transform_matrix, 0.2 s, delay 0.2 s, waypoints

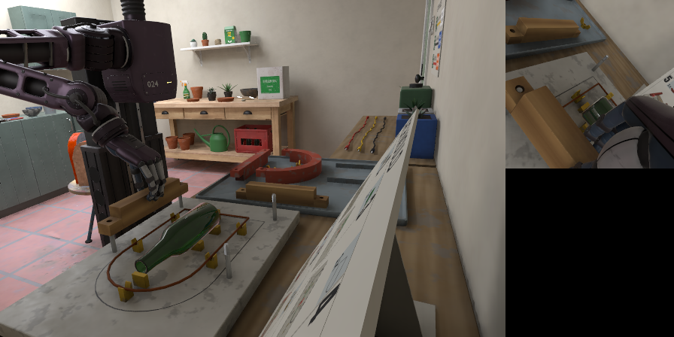R 396 -305 103, -3 -2 -100, 91 41 -4, 23, tips 15 26 107, 19 63 109, 3 59 110, -11 55 105, -23 69 91. Base. Camera 919 -683 321, -55 78 -29, 83 56 -6
matrix: -0.412 0.911 -0.035 0.396 0.911 0.411 -0.025 -0.305 -0.008 -0.042 -0.999 0.103; gripper: 0.023; thumb: 0.015 0.026 0.107; index: 0.019 0.063 0.109; middle: 0.003 0.059 0.110; ring: -0.011 0.055 0.105; little: -0.023 0.069 0.091
base: 0.000 0.000 0.000

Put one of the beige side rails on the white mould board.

matrix: -0.411 0.911 -0.034 0.397 0.912 0.410 -0.024 -0.305 -0.008 -0.041 -0.999 0.098; gripper: 0.008; thumb: 0.012 0.052 0.098; index: 0.019 0.052 0.107; middle: 0.003 0.049 0.107; ring: -0.010 0.046 0.102; little: -0.023 0.070 0.091
